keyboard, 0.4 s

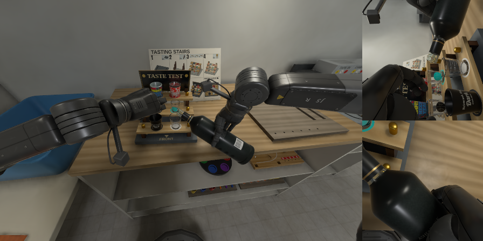R 127 345 285, -26 88 -39, 25 45 86, 58, tips 16 11 124, 21 84 125, 4 85 125, -13 88 121, -28 99 105. L -100 259 345, -11 62 77, -91 26 -33, 44, tips 15 -17 124, 24 -77 125, 6 -77 125, -10 -40 66, -22 -40 59. Base. Head -9 34. Camera 419, 1 67 74, 100 -2 0

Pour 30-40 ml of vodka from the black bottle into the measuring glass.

R> a1 x15
